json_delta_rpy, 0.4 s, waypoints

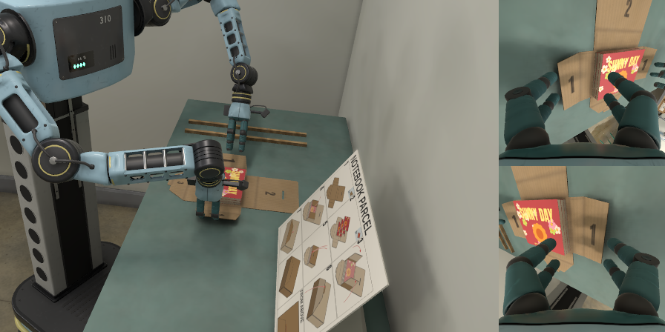R 441 74 61, -25 43 -87, 43 -75 -50, 71, tips 19 -44 131, 19 43 131, -19 42 131, -19 -44 131. L 328 337 61, 25 -44 -86, 43 -75 50, 70, tips 19 44 131, 19 -42 131, -19 -44 131, -19 43 131. Base. Camera 1022 -718 801, -44 72 -54, 82 56 9

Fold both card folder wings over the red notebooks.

{"right": {"position": {"x": -5.7, "y": -3.6, "z": -7.7}, "rotation": {"roll": 0.0, "pitch": 0.1, "yaw": 0.0}, "grip": 0.64, "thumb": {"thumb_x": 0.0, "thumb_y": 0.0, "thumb_z": 0.3}, "index": {"index_x": 0.0, "index_y": 0.4, "index_z": 0.0}, "middle": {"middle_x": 0.0, "middle_y": 0.7, "middle_z": -0.1}, "ring": {"ring_x": 0.0, "ring_y": 0.2, "ring_z": -0.4}}, "left": {"position": {"x": 5.6, "y": 3.6, "z": -8.4}, "rotation": {"roll": 0.1, "pitch": 0.0, "yaw": 0.0}, "grip": 0.64, "thumb": {"thumb_x": 0.0, "thumb_y": 0.1, "thumb_z": 0.0}, "index": {"index_x": 0.0, "index_y": -1.4, "index_z": 0.0}, "middle": {"middle_x": 0.0, "middle_y": 0.4, "middle_z": 0.4}, "ring": {"ring_x": 0.0, "ring_y": 0.2, "ring_z": 0.0}}}
